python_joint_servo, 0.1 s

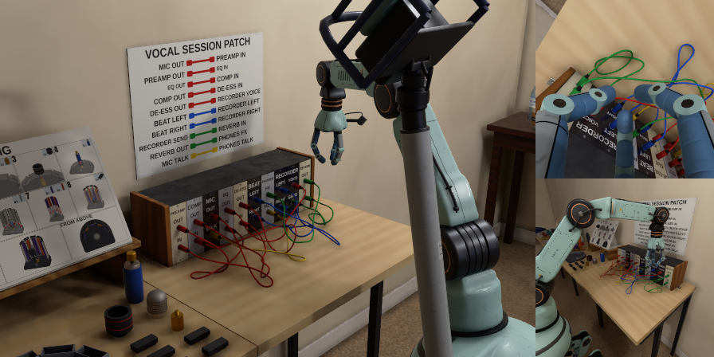R joints 25 22 65 5 82 -129, 505 -221 212, 1 -1 -100, -23 97 -1, 23, tips 0 -19 147, 17 10 147, -17 10 147. Torso joints 131. Base. Camera -597 1187 782, 65 -68 -33, -72 -69 0
arm.servo_j([0.438, 0.378, 1.138, 0.084, 1.428, -2.247])
arm.gripper.move(0.023)
arm.move_thumb(0.000, -0.019, 0.147)
arm.move_index(0.017, 0.010, 0.147)
arm.move_middle(-0.017, 0.010, 0.147)
torso.move(0.131)
base.move(0.000, 0.000, 0.000)

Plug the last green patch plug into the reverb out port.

arm.servo_j([0.442, 0.224, 1.297, 0.087, 1.435, -2.253])
